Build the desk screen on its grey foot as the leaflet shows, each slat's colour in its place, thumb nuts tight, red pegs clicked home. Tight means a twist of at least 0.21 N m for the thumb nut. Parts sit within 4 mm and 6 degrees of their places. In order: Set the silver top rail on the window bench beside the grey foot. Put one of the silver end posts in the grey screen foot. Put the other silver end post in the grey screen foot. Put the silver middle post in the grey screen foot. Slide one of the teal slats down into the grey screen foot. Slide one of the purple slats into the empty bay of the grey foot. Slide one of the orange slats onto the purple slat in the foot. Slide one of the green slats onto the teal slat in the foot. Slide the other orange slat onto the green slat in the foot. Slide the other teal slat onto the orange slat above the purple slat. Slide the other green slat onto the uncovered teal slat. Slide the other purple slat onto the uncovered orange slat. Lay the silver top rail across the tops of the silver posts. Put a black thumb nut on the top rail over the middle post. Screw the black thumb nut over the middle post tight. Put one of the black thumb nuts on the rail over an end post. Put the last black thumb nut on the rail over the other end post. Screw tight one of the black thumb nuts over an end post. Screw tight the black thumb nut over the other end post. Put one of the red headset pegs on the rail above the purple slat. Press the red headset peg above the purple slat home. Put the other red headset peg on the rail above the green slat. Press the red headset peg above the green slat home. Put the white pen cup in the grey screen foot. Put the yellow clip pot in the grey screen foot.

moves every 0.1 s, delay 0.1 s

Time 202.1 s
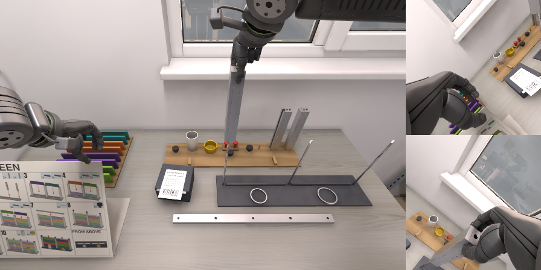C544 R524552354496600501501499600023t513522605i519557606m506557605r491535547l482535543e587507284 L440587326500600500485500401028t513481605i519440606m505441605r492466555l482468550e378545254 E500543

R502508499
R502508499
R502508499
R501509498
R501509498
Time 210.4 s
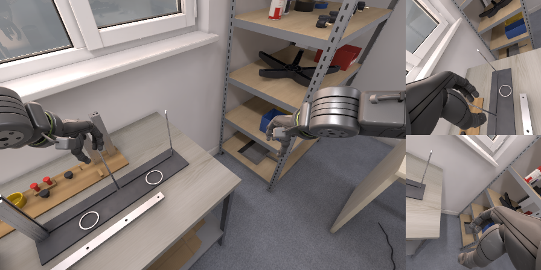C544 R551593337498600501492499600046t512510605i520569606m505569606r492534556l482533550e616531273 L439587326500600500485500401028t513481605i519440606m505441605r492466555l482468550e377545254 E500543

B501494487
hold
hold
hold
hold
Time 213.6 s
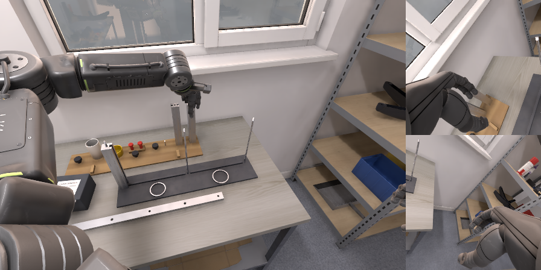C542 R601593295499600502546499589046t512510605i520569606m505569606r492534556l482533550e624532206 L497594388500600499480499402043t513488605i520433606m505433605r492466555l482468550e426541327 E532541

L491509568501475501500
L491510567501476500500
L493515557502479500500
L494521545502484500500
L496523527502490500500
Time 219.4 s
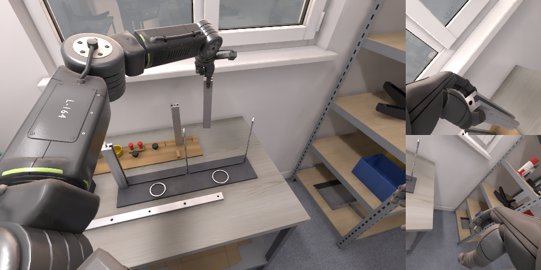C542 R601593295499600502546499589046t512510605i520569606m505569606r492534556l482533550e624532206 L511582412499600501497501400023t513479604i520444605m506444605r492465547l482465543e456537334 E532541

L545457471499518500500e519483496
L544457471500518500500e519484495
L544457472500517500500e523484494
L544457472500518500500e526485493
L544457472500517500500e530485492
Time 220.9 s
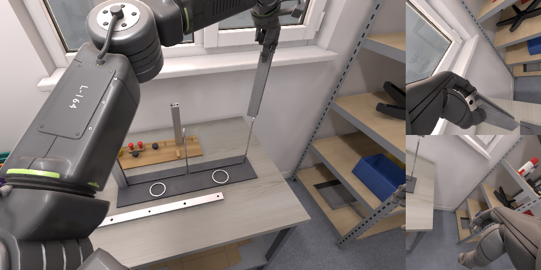C542 R601593295499600502546499589046t512510605i520569606m505569606r492534556l482533550e623532206 L549552389499600501448500415023t515479604i520444606m505444605r492464547l482465543e475525329 E532541

hold
L498500499t501478493
hold
L497500499
L498499499
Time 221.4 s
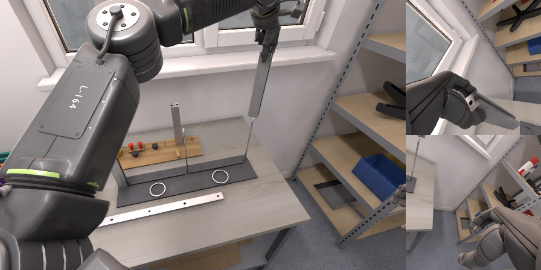C542 R601593295499600502546499589046t512510605i520569606m505569606r492534556l482533550e623532206 L549552389499600501448500415023t514479604i520444606m505444605r492464547l482465543e475525329 E532541

hold
hold
hold
L500500499
L501501498
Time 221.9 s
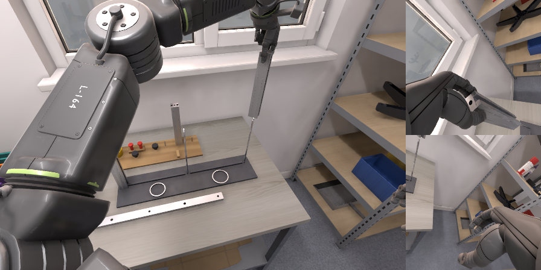C542 R601593295499600502546499589046t512510605i520569606m505569606r492534556l482533550e623532206 L549552390499600501448500415023t514479604i520444606m505444605r492464547l482465543e475525329 E532541

L502502498t500479493
L502503498
L502503498
L502502499
L501501499
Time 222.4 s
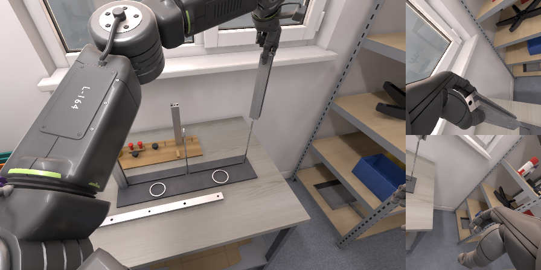C542 R601593295499600502546499589046t512510605i520569606m505569606r492534556l482533550e623532206 L550553389499600501448500415023t513479604i520444606m505444605r492464547l482465543e475526329 E532541

hold
hold
hold
L498500499
L497502500
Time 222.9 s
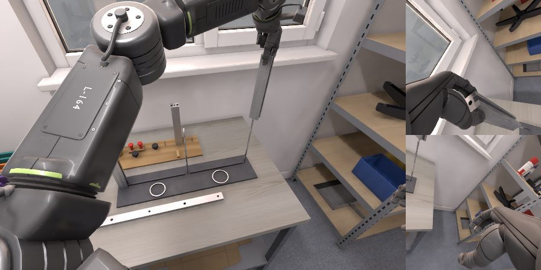C542 R601593295499600502546499589046t512510605i520569606m505569606r492534556l482533550e623532206 L551554389499600501448500415023t512479604i520444606m505444605r492464547l482465543e476526329 E532541

hold
hold
L498499499
hold
hold
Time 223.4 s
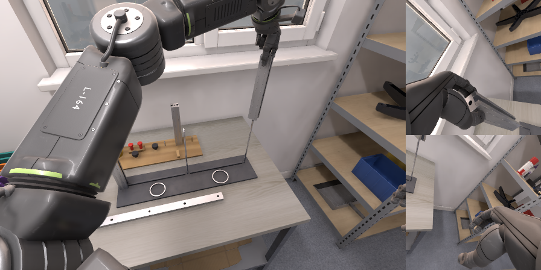C542 R601593295499600502546499589046t512510605i520569606m505569606r492534556l482533550e623532206 L550554390499600501448500415023t512479604i520444606m505444605r492464547l482465543e476526329 E532541

L499501498
L500503498
L500505498
L499506499t503479494
L499507499
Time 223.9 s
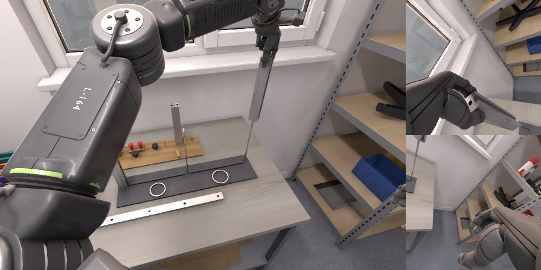C542 R601593295499600502546499589046t512510605i520569606m505569606r492534556l482533550e623532206 L550556390499600501448500415023t512479604i520444606m505444605r492464547l482465543e475527329 E532541

L498508499
L499508498
L499507498
L499506498
hold
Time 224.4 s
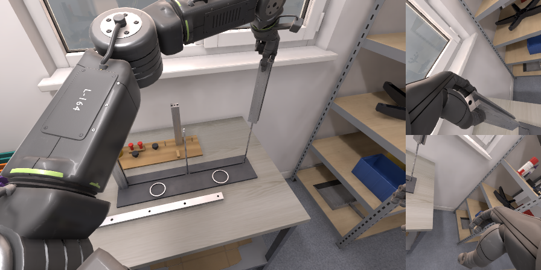C542 R601593295499600502546499589046t512510605i520569606m505569606r492534556l482533550e623532206 L550558390500600501448500415023t513479604i520444606m505444605r492464547l482465543e475528330 E532541

hold
hold
L499502500
L499498499
L499495498
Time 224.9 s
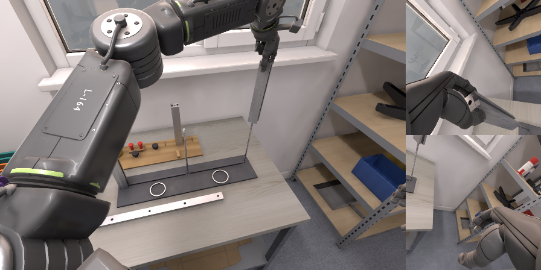C542 R601593295499600502546499589046t512510605i520569606m505569606r492534556l482533550e623532206 L550558390500600501448500415023t513479604i520444606m505444605r492464547l482465543e475528331 E532541

L499493497
L498493497
hold
hold
hold
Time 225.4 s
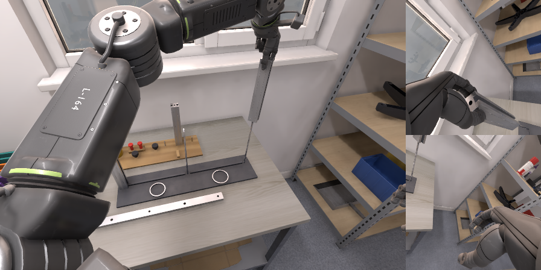C542 R601593295499600502546499589046t512510605i520569606m505569606r492534556l482533550e623532206 L550557389499600501448500415023t513479605i520444606m505444605r492464547l482465543e474527330 E532541

hold
L499501499
L499502500
L499504500
L499505499
L499507499
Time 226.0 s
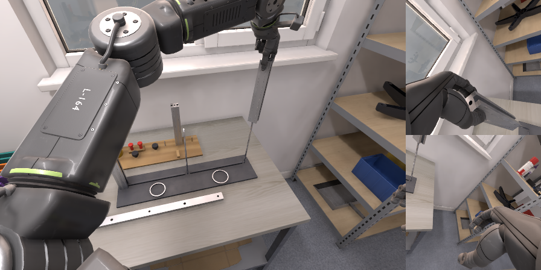C542 R601593295499600502546499589046t512510605i520569606m505569606r492534556l482533550e623532206 L550558389499600501448500415023t513479605i520444606m505444605r492464547l482465543e474528330 E532541

L499507499
hold
hold
L498500499
L498499498e502498499
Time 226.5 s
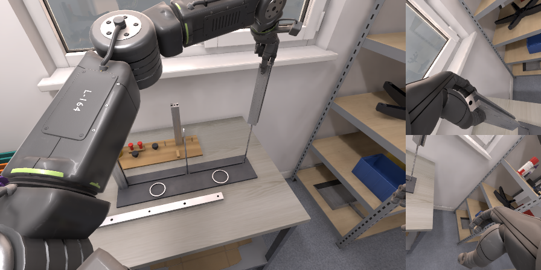C542 R601593295499600502546499589046t512510605i520569606m505569606r492534556l482533550e623532206 L550560389499600501448500415023t513479605i520444606m505444605r492464547l482465543e474529330 E532541

Lt501478493i498512496m500508497
hold
hold
hold
L499506499500504500500
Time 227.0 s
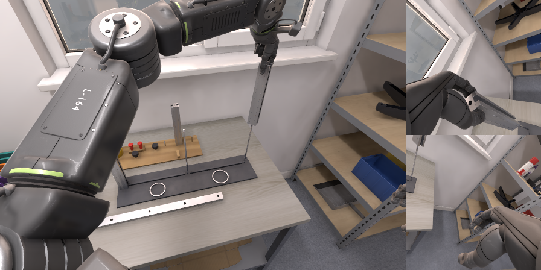C542 R601593295499600502546499589046t512510605i520569606m505569606r492534556l482533550e623532206 L550560389499600501448500415023t512479604i519444606m506444605r492464547l482465543e474528330 E532541

L498515499500508500500
L498528499500514499500
L497538499500519499500
L497546499500523499500
L497550499500525499500e490530509
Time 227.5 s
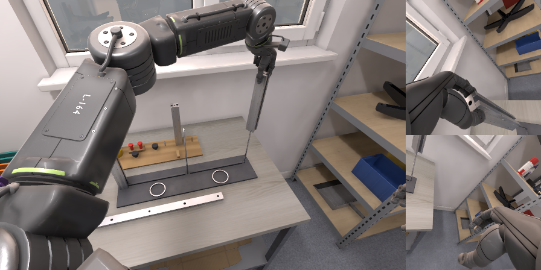C542 R601593295499600502546499589046t512510605i520569606m505569606r492534556l482533550e623532206 L550570389500600501435500424023t512479604i519444606m506444605r492464547l482465543e471533333 E532541

L498551499500525499500
L498551499500524499500
L498551499500523499500
L499551498500522500500
L499550499501521500500
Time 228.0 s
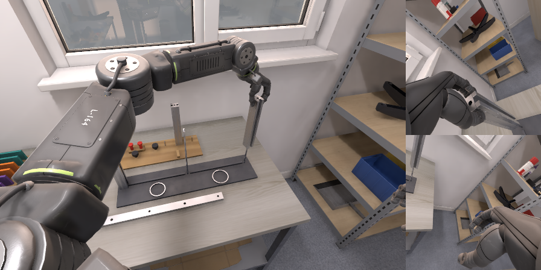C542 R601593295499600502546499589046t512510605i520569606m505569606r492534556l482533550e623532206 L550592389501600500412501452023t512479604i519444606m506444605r492464547l482465543e467546336 E532541

L499548498501520500500
L499540498500516500500
L499533498500512500500
L499524499
L499518499
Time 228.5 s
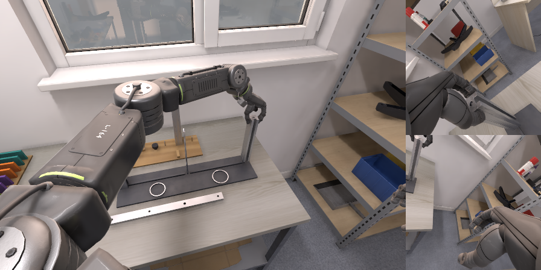C542 R601593295499600502546499589046t512510605i520569606m505569606r492534556l482533550e623532206 L550610389501600500403501474023t512479604i519444606m506444605r492464547l482465543e470559336 E532541

L499510499
Lt503478493
hold
hold
L499502499500500500500t503484496i500509498m499506498
L499503499t501494499i500503499m500502499
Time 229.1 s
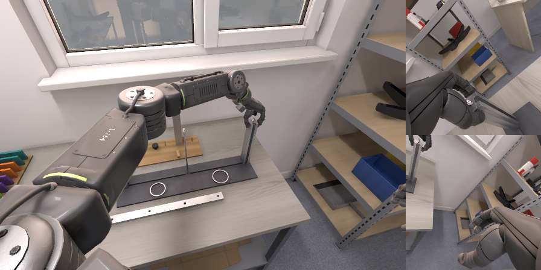C542 R601593295499600502546499589046t512510605i520569606m505569606r492534556l482533550e623532206 L550613390501600501403501476023t512479604i519444606m506444605r492464547l482465543e472562336 E532541

Lt500501500i500499500m500499500
Li499499500m500499500
Lt500502500i499498500m500498500
L498498499t500502500i500498500m500498500
L498490498t500505500i500494500m500494500r500501501l500501501e501492501
L499482498500499500500t500509500i500489500m500489500r500501504l500500502
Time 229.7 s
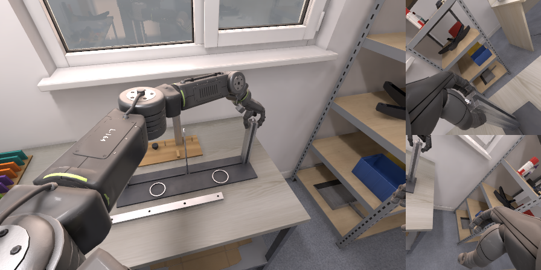C542 R601593295499600502546499589046t512510605i520569606m505569606r492534556l482533550e623532206 L550614389501600500403501476028t512482605i519442606m506441605r492464547l482465543e472562336 E532541

L499479499500492500500i501490500r500501503l500501503
L499481499500484500500r500501506l501502505
L499488499500472500500l501501503
L499494498500462499500l500500502
L499497498500454499500r500500502l500500501
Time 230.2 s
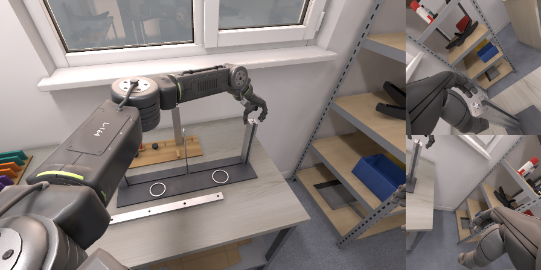C542 R601593295499600502546499589046t512510605i520569606m505569606r492534556l482533550e623532206 L549608390500600501408501461048t512491605i520431606m506431605r492466553l482467548e468556336 E532541

L500498498500449499500l500500501e510473497
L500499498499447499500
L500499499500446499500l500500501
L500499500500447499500
L500499500500449500500e539498491
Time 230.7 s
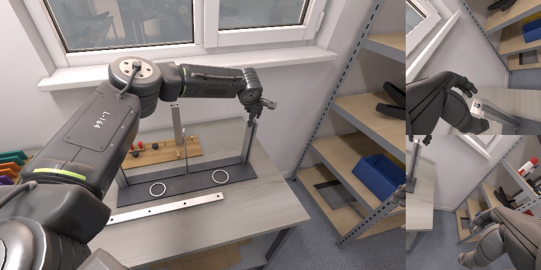C542 R601593295499600502546499589046t512510605i520569606m505569606r492534556l482533550e623532206 L550607389501600500455500411048t512491605i520431606m506430605r492466555l482466549e472547335 E532541

L500498499500456500500l501501501
L499499498500463500500
L499499498500472500500
L499500498500480500500
L499500498500489500500
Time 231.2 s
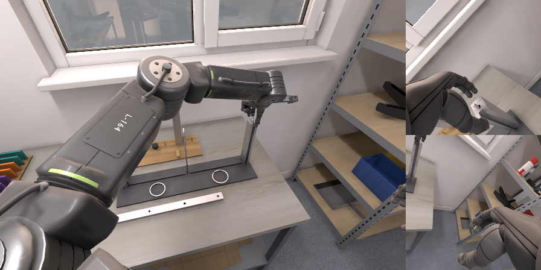C542 R601593295499600502546499589046t512510605i520569606m505569606r492534556l482533550e623532206 L550607390501600501514501401048t512491605i520431606m506430605r492466555l482467550e485547332 E532541

hold
L498499499
hold
hold
L498504500499501501500
L497510500499502501500
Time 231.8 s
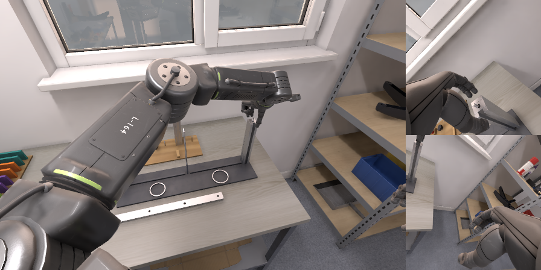C542 R601593295499600502546499589046t512510605i520569606m505569606r492534556l482533550e623532206 L550607389501600501524501403048t512491605i520431606m506430605r492466555l482467550e487547332 E532541

L497516500
L498517500e504509499
L498512499500501500500e505504499
L499506499e504503499
hold
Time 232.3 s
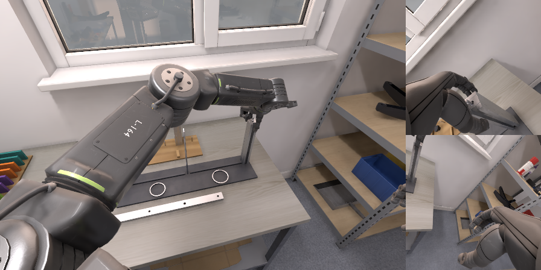C542 R601593295499600502546499589046t512510605i520569606m505569606r492534556l482533550e623532206 L549613390500600500522500402048t512491605i520431606m506430605r492466555l482467550e488550331 E532541

hold
hold
Lt500498500i500502500m500503500
L499500499t500495500i500504500m500505500
Li500505500
Lt500495500i500505500m500505500
